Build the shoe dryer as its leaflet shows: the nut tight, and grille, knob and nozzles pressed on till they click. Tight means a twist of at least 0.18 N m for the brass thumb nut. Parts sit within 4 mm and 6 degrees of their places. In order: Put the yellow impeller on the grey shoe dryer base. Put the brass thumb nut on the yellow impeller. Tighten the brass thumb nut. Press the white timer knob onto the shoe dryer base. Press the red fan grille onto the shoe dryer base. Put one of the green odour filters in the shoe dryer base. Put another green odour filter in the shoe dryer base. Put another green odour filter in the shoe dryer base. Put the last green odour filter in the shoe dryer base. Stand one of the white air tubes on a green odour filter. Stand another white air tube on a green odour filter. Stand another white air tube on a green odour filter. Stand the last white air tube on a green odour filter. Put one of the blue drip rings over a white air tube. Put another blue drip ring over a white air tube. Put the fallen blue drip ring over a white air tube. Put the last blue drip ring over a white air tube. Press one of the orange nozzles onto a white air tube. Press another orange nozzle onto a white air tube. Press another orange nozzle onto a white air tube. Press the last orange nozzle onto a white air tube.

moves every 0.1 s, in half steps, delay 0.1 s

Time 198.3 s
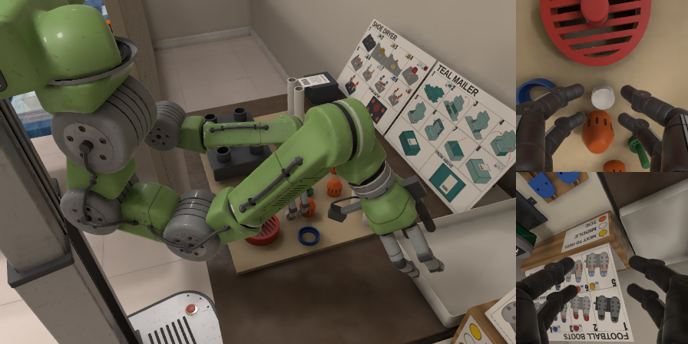C541 R553627345556582489518500598060t518462647i518538647m482538647r482462647e462627362 L507698440500600500459500591038t518527646i518474647m482474647r482527646e431632449

L500526502t500488500i500512500m500512500r500488500
L498522502t500497499i500505499m500505499r500496499
L498510502t500489496i500517493m500518493r500483494
Lt500497500i500503500m500503500r500497500
Lt500493498i500510497m500510497r500490497
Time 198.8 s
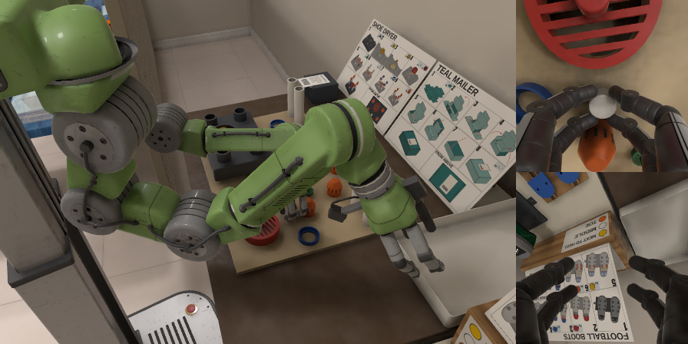C541 R553627345556582489518501598060t518462647i518538647m482538647r482462647e462627362 L507703441500600500459499591007t518513645i518489644m482490644r482511645e431633449

Lt500484493i500522489m500522489r500478489
Lt500477487i500532480m500531480r500469481
Lt500481490i500527484m500525485r500474485
L498496502t499484492i500524487m500520488r500480489
L498474502t498490496i500521490m500517491r500482492
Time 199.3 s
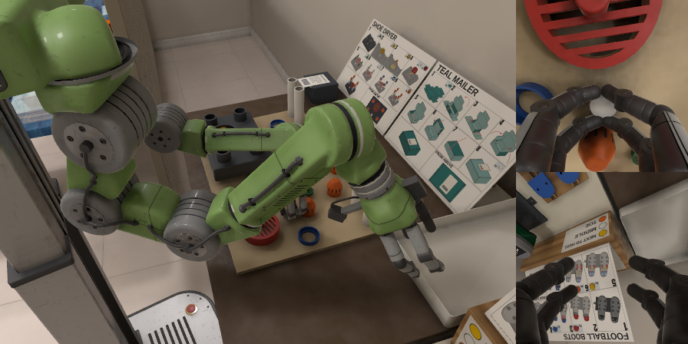C541 R553627345556582489518500598060t518462647i518538647m482538647r482462647e462627362 L507703441500600500459500591000t520506643i518491644m482495643r482507643e431633449

L495446508500498500500t498493497i500518491m500515492r500485493
L488420531500496500500t498494497i500516492m500513494r500487494
L478408559500494500500t498496498i500512495m500509496r500490496
L470422588500492500500t498499500i500508497m500505498r500494498
L463448610500492502500t498500500i500506498m500503499r500496499
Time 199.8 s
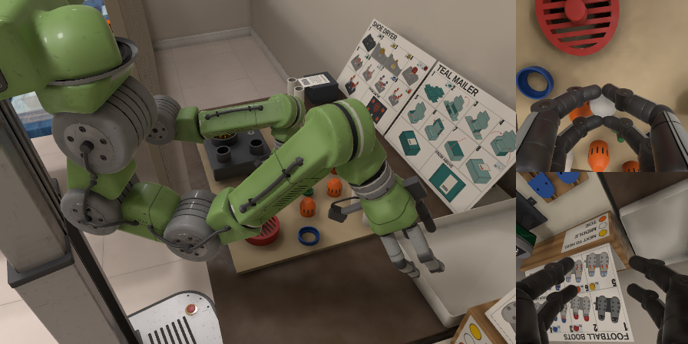C541 R553627345556582489518500598060t518462647i518538647m482538647r482462647e462627362 L505685450501600500456500590000t520507644i518491645m482495644r482508644e428629452

L458468622500490502500t498501501i500504499m500501500r500498500
L458480626502488502500t498501500i500502499m500499500r500499500
L458484626502488502500t498502501i500501500m500498501r500501501
L458484626502490502500i500499500m500497501r500502501
L458482626504490500500t498502501
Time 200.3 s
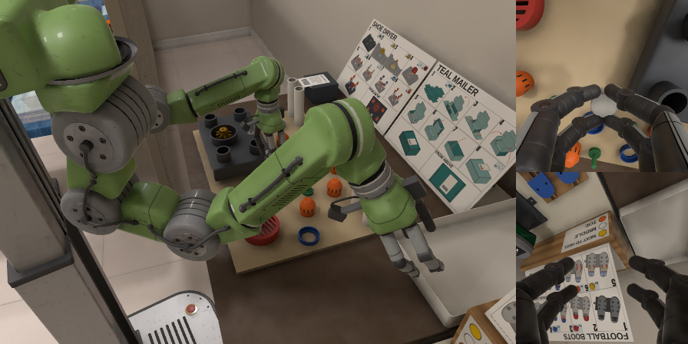C541 R553627345556582489518500598060t518462647i518538647m482538647r482462647e462627362 L494678483500600500447500585003t520510645i518491646m482493645r482509645e420627461

L458484626504488500500i500499500m500497501r500503501e498500538
L456486625502490500500t499502500i500499500m500498501e501502542
L458492624502490500500t499500500r500501500
L460512616502492500500m500498500
L463534602502494502500t498496499i500504499m500503499r500496499
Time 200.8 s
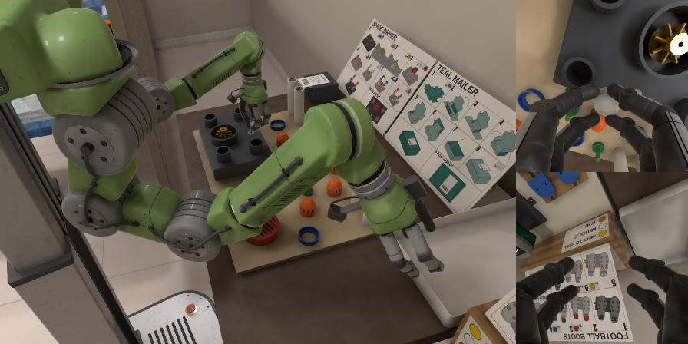C541 R553627345556582489518500598060t518462647i518538647m482538647r482462647e462628362 L483675516501600501439500579007t520512646i518489646m482490646r482512646e419626472

L476544567504494500500i500505498m500504498r500494498
L488542529i500504499r500496499
L495526508m500502500
L498508500502500500500t498499500i500502500m500501501r500499500
Lt498500500i500501500m500500501r500501500
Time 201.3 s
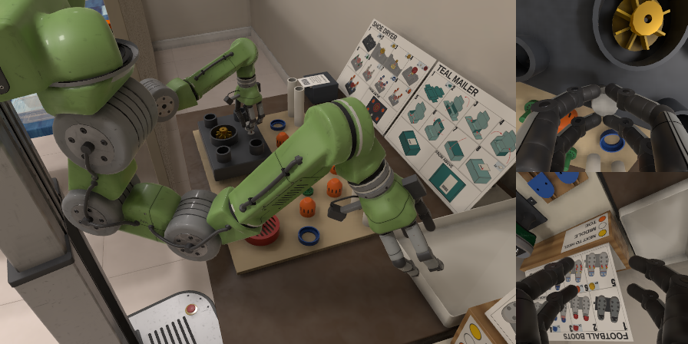C541 R553627346556582489518501598060t518462647i518538647m482538647r482462647e462628362 L479684528500600502437499577004t520510646i518491646m482492645r482509645e420630478

hold
L498500500498500498500i500501500m500499500r500501500
L498500498493500491500t498500500i500500501
L498500498487500487500
L498502498491500489500m500499500r500501500
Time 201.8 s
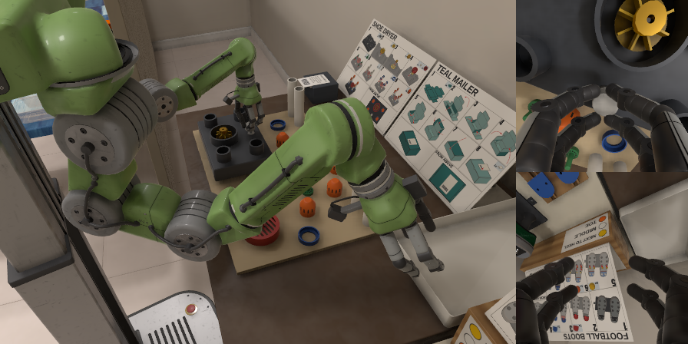C541 R553627345556582489518501598060t518462647i518538647m482538647r482462647e462628362 L479684528504600498437504577005t520511646i518490646m482492646r482510646e419630478

L498504498496500496500i500500499
L498512500
L500516500
L498510500
L498502500
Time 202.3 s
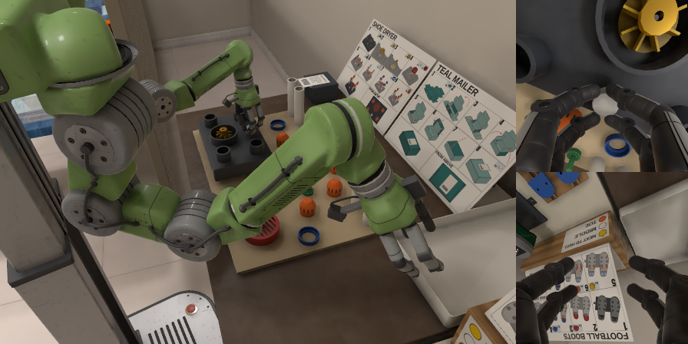C541 R553627345556582489518501598060t518462647i518538647m482538647r482462647e462628362 L479687527507600495437508577005t520511646i518490646m482491646r482511646e418631479

hold
hold
L498506500t499492497i500512496m500511496r500488496
L498514500t498480490i500527485m500527485r500472486
L498516500t498471481i500540470m500539470r500460471
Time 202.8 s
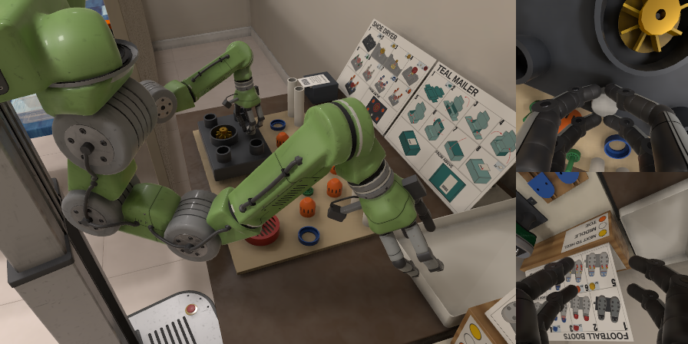C541 R553627345556582489518501598060t518462647i518538647m482538647r482462647e462628362 L479688528507600495437508577001t520509646i518492645m482494645r482508645e418631479

L498520498t498470479i500543466m500540467r500459467
L498522498t498471480i500543465
L496522500t497475483i500542467r500459468
L496522500m500538469
hold
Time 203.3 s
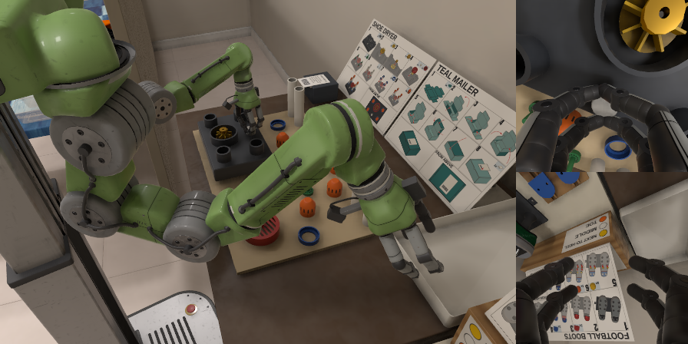C541 R552627345556582489518500598060t518462647i518538647m482538647r482462647e462628362 L479689528508600495437508577000t521502642i518493644m482497643r482507644e418632479

hold
L496524500
L496526500
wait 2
L496512500
L496500500
L496494500
L496490500
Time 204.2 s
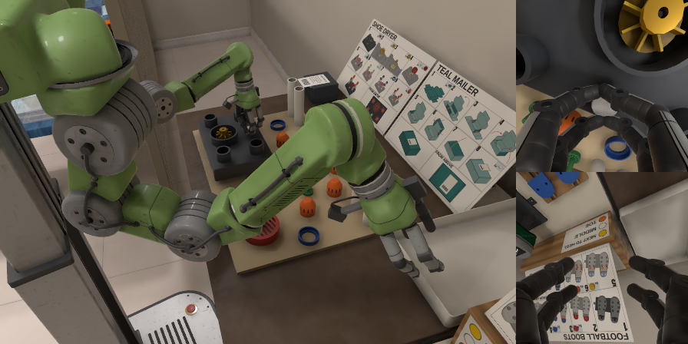C541 R553627346556582489518501598060t518462647i518538647m482538647r482462647e462628362 L479689528507600495437508577000t521502642i518493645m482497643r482507644e418632479

Lm500538468
L498490498
hold
hold
L498494498t498479486i500538471m500534473r500463473
L496498498t498495496i500519488m500515490r500482489
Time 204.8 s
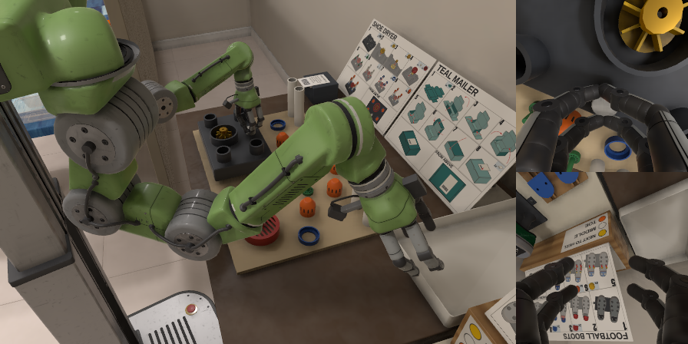C541 R553627346556582489518501598060t518462647i518538647m482538647r482462647e462628362 L479689528507600495437508577000t521502643i518493645m482497644r482507644e418631479

L496500498t499515503i500493500m500488501r500508500
Lt499522504i500482502m500478503r500517502
L496500500t498523504i500479502m500476503r500519502
Lt498523503i500485502m500484502r500518502
Lt498509501i500495501m500495501
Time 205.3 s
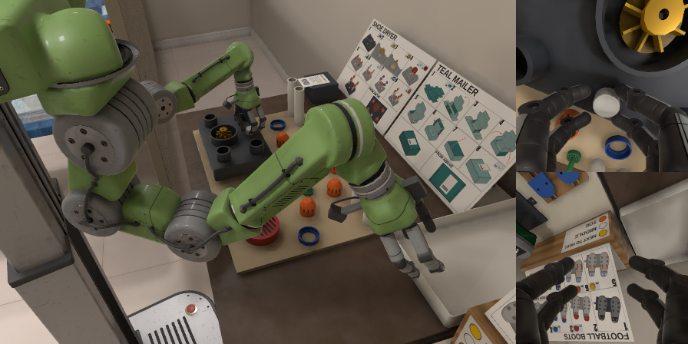C541 R553627345556582489518500598060t518462647i518538647m482538647r482462647e462628362 L479688527507600495437508577032t520525646i518477646m482477646r482523646e418632479

Lt499499500r500501500
L500500500t499495500i500501500m500501500r500497500
hold
Lt500498500
hold
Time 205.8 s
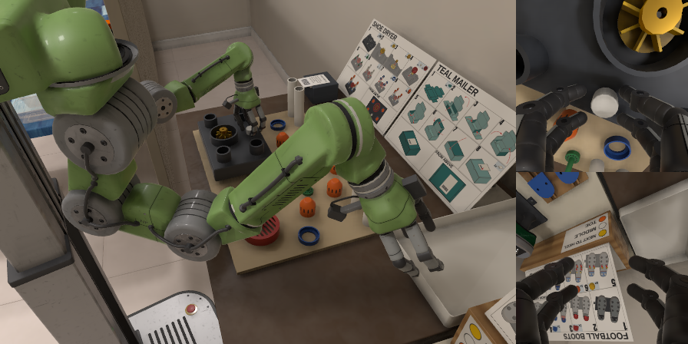C541 R553627345556582489518501598060t518462647i518538647m482538647r482462647e462628362 L479689528507600495437508577035t518526647i518474647m482475647r482526646e418632479

hold
L498476500t500506500i500494500m500494500r500506500
L498450496500498500500t500512500i500489500m500488500r500511500
L500424474500494500500t500516500i500484500m500484500r500516500
L501414448500492502500t500517500i500482500m500482500r500518500
L504436416500488502500t500517500i500481500m500482500r500518500
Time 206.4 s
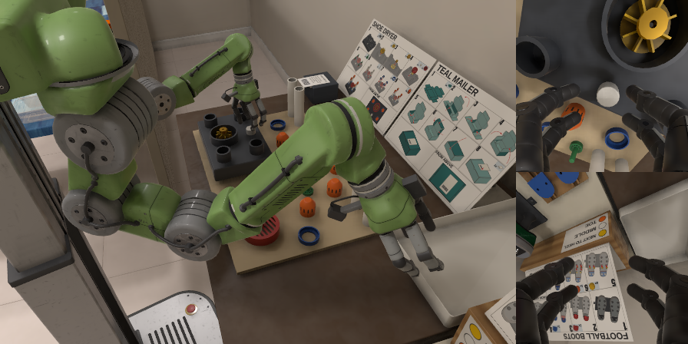C541 R553627346556582489518501598060t518462647i518538647m482538647r482462647e462628362 L479679526507600496435508576056t518537647i518465647m482465647r482535646e417628478

Re502498500 L505470390500484504500t500517500i500482500m500481500r500518500e477494448
L506498378500484504500t500517500i500482500m500482500r500518500
L508516378500482504500t500515500i500486500m500485500r500515500
L508524378500480504500
L506524380500480504500
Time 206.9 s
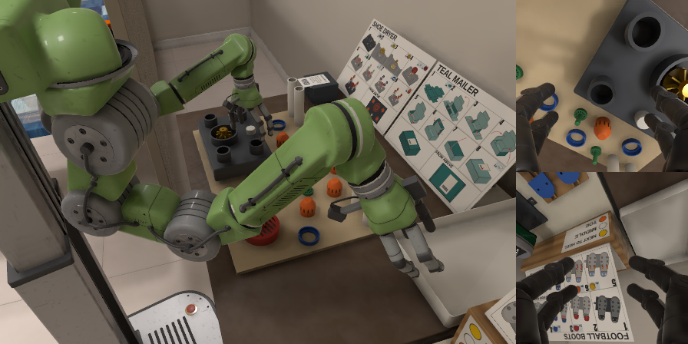C541 R553627345556582489518501598060t518462647i518538647m482538647r482462647e462628362 L481672497505600498425505566111t518564647i518437647m482437647r482563647e411626464

L506522378498480502500t500499500
L506522378498480502500t500499500
L506524378498482502500
L506524378500482502500
L506526378500482504500
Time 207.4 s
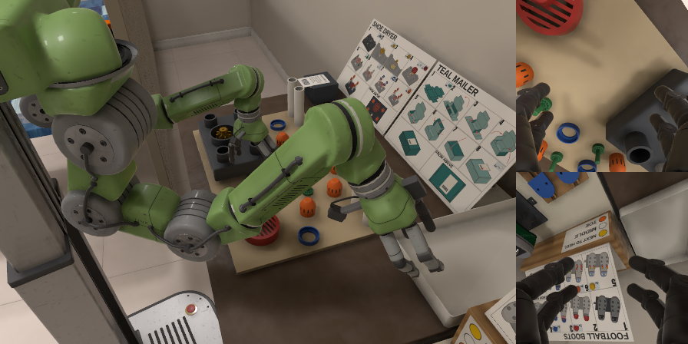C541 R553627345556582489518501598060t518462647i518538647m482538647r482462647e462628362 L484678464503600500414502550118t518567647i518434647m482433647r482567647e406626456

L506528380498484504500
L505532386498486502500
L505538398498488500500
L503538428498492500500
L501534460496496500500
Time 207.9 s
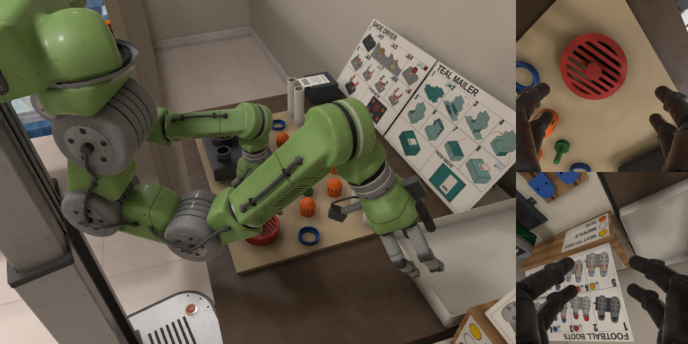C541 R553627345556582489518501598060t518462647i518538647m482538647r482462647e462628362 L486687434500600501407499537118t518567647i518433647m482433647r482567647e411626449

L499520484
hold
hold
hold
L498526500500498500500t500497500i500501500m500502500r500497500
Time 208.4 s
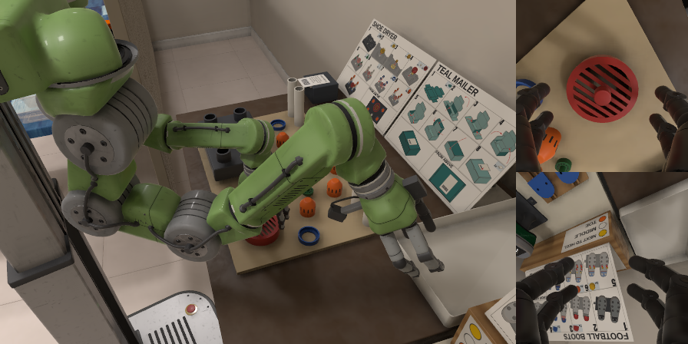C541 R553627345556582489518501598060t518462647i518538647m482538647r482462647e462628362 L486691428500600500407500536118t518567647i518433647m482433647r482567647e412627448

L498552502t500492500i500507500m500507500r500492500
L498556502500500498500t500489500i500511500m500511500r500488500
L498544500t500491500i500510500m500511500r500488500
L496524500t500494500i500509500m500510500r500495500
Lt500496500i500503500m500504500r500501500
